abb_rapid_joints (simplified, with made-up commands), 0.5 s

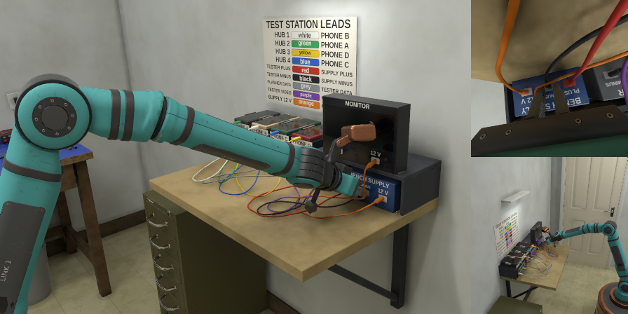R joints 17 20 97 64 12 -71, 975 -235 44, 84 -5 -54, 6 100 0, 17. Camera 67 -878 535, 59 74 -33, 77 -64 -7
MoveAbsJ [17.0,20.4,97.1,64.1,12.5,-70.8], v10, fine, tool0;
g_MoveTo 16.7;

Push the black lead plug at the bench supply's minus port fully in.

MoveAbsJ [17.2,20.3,97.6,66.0,12.5,-72.6], v20, fine, tool0;
